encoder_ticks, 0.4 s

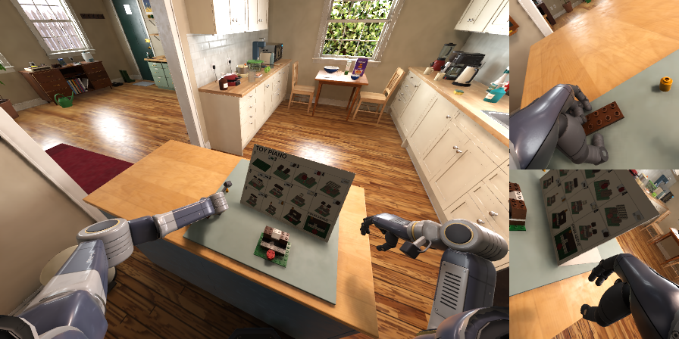R joints 91 28 -51 109 52 -96 -36, 380 -394 1014, 0 1 -100, 95 30 0, 40, tips 15 19 124, 24 74 125, 6 75 125, -10 40 66, -22 39 60. L joints 26 60 -100 65 25 -75 125, 603 197 868, 21 -11 -97, -47 -88 0, 27, tips 17 -18 106, 16 -76 108, 6 -44 74, -10 -40 66, -21 -39 60. Torso joints 686. Base. Camera 117 -2 1555, 75 -1 -66, -1 -100 0
3088,2368,1468,3292,2643,952,1642,40,15,19,124,24,74,125,6,75,125,-10,40,66,-22,39,60,2347,2736,911,2791,2330,1196,3474,27,17,-18,106,16,-76,108,6,-44,74,-10,-40,66,-21,-39,60,686,0,0,2048

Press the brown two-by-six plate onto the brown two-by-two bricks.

3087,2369,1467,3292,2643,953,1643,40,15,19,124,23,75,125,6,75,125,-10,40,66,-21,39,60,2346,2735,910,2788,2329,1198,3474,18,17,-22,106,17,-67,108,6,-44,75,-10,-41,66,-21,-39,60,685,0,0,2048
